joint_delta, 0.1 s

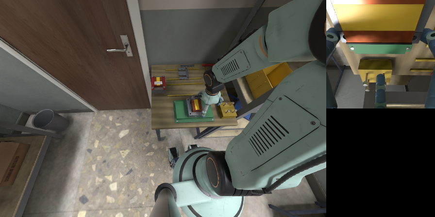R joints 7 6 139 -25 29 50, 283 -93 925, -3 -22 -98, 82 -56 10, 117, tips 0 -72 147, 60 35 147, -50 29 149. Torso joints 265. Base. Camera 33 202 1492, 42 -6 -91, -13 -99 0

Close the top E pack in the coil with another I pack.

R500501500500501501522t500493500i509505500m483510499 B500500500
